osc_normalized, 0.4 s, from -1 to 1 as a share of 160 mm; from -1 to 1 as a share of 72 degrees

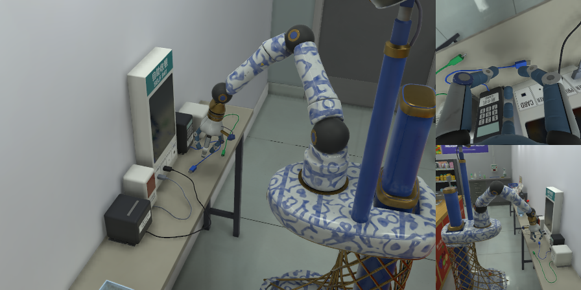R 506 -175 859, 24 7 -97, 78 59 23, 40, tips 0 -28 147, 24 14 147, -24 14 146. Base. Camera 64 1328 1977, 21 -79 -57, -97 -26 0

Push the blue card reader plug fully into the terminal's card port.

[-0.026, -0.012, 0.046, -0.380, 0.087, 0.419, 0.43, 0.000, 0.000, 0.000, 0.000, 0.000, 0.000, 0.000, 0.000, 0.000, 0.000, 0.000, 0.000]
